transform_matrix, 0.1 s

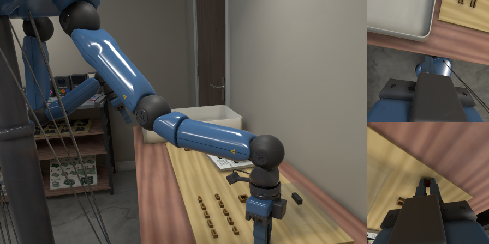R 219 -776 26, 0 0 -100, -97 -24 0, 15. L 359 54 131, 35 -21 -91, -50 -87 0, 0. Base. Camera -293 -1116 497, 62 74 -28, 76 -65 -4
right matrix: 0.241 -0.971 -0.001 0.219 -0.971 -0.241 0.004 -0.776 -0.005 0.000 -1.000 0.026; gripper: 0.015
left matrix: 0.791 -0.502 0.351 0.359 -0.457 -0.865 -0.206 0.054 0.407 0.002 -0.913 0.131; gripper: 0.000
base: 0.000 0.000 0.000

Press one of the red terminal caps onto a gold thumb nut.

right matrix: 0.241 -0.970 -0.001 0.219 -0.970 -0.241 0.004 -0.776 -0.004 0.000 -1.000 0.028; gripper: 0.000
